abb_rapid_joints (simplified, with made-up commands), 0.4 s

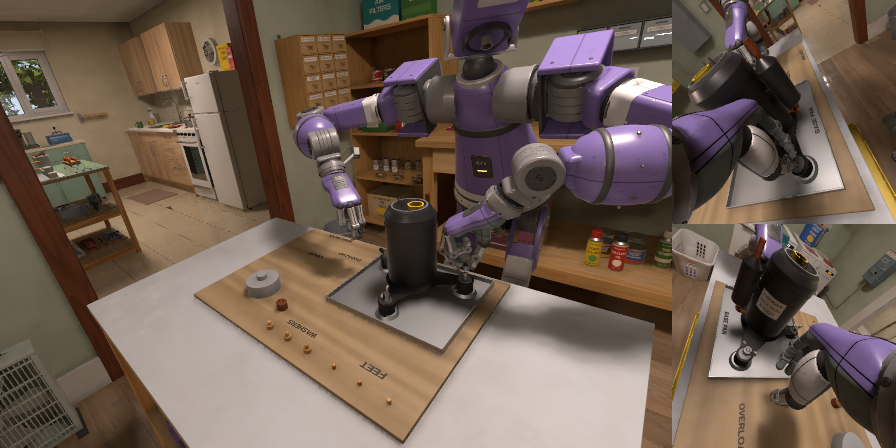R joints 97 72 -78 128 84 -51 -5, 410 -161 111, 0 0 -100, 50 87 0, 29, tips 15 25 125, 24 69 126, 7 69 126, -10 40 66. L joints 91 63 -77 130 81 -53 -11, 378 100 83, 0 0 -100, -26 97 0, 7, tips 14 -35 124, 24 -55 125, 5 -57 125, -11 -43 55. Torso joints 416. Base. Camera 953 337 454, -64 -65 -40, -67 73 -13
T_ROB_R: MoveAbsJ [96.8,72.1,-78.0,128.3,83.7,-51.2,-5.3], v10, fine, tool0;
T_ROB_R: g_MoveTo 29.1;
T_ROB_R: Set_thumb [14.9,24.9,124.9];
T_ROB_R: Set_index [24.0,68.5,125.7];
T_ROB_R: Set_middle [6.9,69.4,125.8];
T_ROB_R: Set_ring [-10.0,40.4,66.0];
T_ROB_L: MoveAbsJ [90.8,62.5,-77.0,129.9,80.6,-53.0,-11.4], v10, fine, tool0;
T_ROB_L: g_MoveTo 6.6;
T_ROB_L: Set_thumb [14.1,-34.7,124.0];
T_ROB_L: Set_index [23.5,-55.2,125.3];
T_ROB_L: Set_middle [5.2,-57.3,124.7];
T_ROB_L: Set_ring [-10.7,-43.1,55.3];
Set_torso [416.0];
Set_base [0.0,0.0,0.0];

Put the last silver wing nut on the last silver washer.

T_ROB_R: g_MoveTo 29.0;
T_ROB_R: Set_thumb [14.9,24.5,124.9];
T_ROB_R: Set_index [23.9,68.1,125.7];
T_ROB_R: Set_middle [6.9,68.9,125.7];
T_ROB_R: Set_ring [-10.0,40.6,65.8];
T_ROB_L: MoveAbsJ [89.7,62.3,-77.4,129.5,79.5,-52.2,-11.7], v30, fine, tool0;
T_ROB_L: g_MoveTo 0.0;
T_ROB_L: Set_thumb [15.8,-48.0,119.9];
T_ROB_L: Set_index [22.1,-48.1,122.6];
T_ROB_L: Set_middle [5.2,-51.0,121.7];
T_ROB_L: Set_ring [-10.8,-43.2,55.2];
